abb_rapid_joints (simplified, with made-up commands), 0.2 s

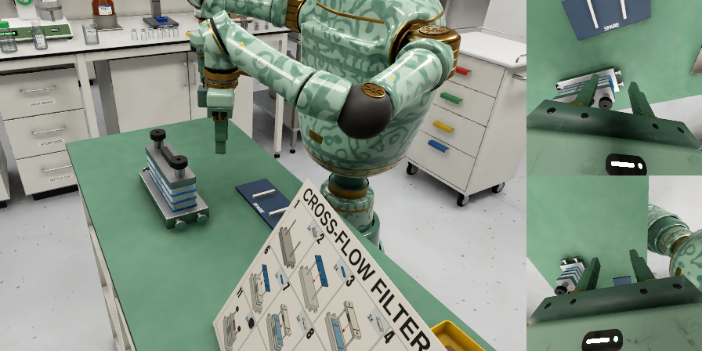R joints 102 50 -82 126 -120 121 124, 367 -189 217, -1 0 -100, -100 -4 1, 53. L joints 87 28 -69 94 133 -136 -94, 492 127 194, 2 0 -100, 48 88 1, 53. Torso joints 372. Base. Camera 818 851 591, -44 -74 -52, -87 49 3
T_ROB_R: MoveAbsJ [101.9,49.7,-82.5,125.8,-120.1,120.6,123.7], v10, fine, tool0;
T_ROB_R: g_MoveTo 53.4;
T_ROB_L: MoveAbsJ [87.1,27.7,-69.5,94.3,133.2,-135.7,-93.8], v10, fine, tool0;
T_ROB_L: g_MoveTo 53.5;
Set_torso [372.4];
Set_base [0.0,0.0,0.0];

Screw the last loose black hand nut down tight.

T_ROB_R: MoveAbsJ [102.0,49.7,-82.5,125.8,-120.2,120.7,123.8], v10, fine, tool0;
T_ROB_L: MoveAbsJ [89.9,37.5,-72.6,108.6,138.6,-132.3,-83.7], v300, fine, tool0;
Set_base [0.1,0.1,0.0];
